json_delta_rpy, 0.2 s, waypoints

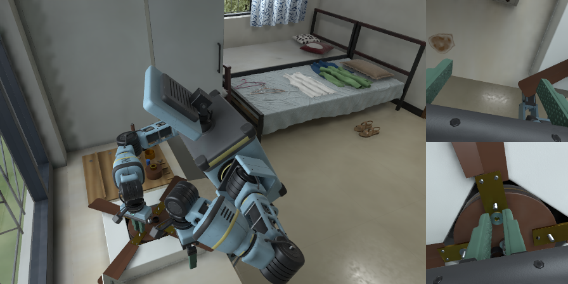R 439 111 118, 1 -1 -100, 71 -71 1, 16. L 334 400 305, -1 0 -100, 0 -100 0, 110. Base. Camera 479 947 1089, -32 -75 -58, -92 39 0

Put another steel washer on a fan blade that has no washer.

{"right": {"position": {"x": 0.6, "y": 0.2, "z": -0.1}, "grip": 0.06}, "left": {"position": {"x": 0.0, "y": -0.1, "z": 0.0}}, "base": {"forward": -0.1, "left": 0.0, "turn_left": 0.0}}
